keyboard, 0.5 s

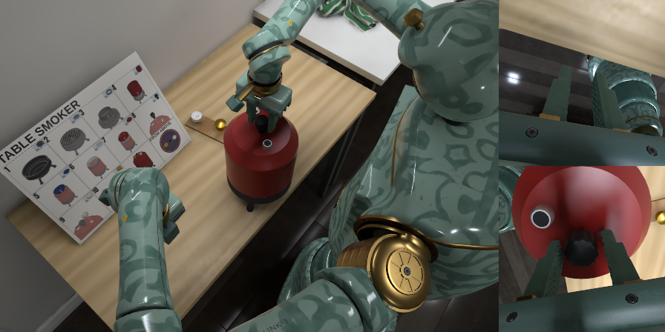R 34 703 540, -1 100 -1, -86 0 52, 42. L -166 739 266, 0 100 -1, 58 1 81, 22. Base. Camera 1812, 1 86 51, 100 -1 0

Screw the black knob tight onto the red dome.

R> x42
